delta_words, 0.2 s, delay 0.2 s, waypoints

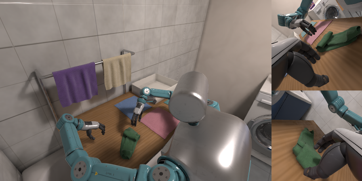R 1 675 696, -12 97 -21, -48 -24 -85, 55, tips 15 12 124, 21 82 125, 4 82 126. L -241 664 573, 17 98 10, -84 20 -50, 46, tips 15 -16 124, 21 -77 125, 4 -77 125. Base. Camera 762, -1 51 86, 100 1 0

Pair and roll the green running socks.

R left 9 down 11 near 14 tipaway 0 close 2t500501500i500499500 L near 1t500500500i500499500m500500500 B500500500
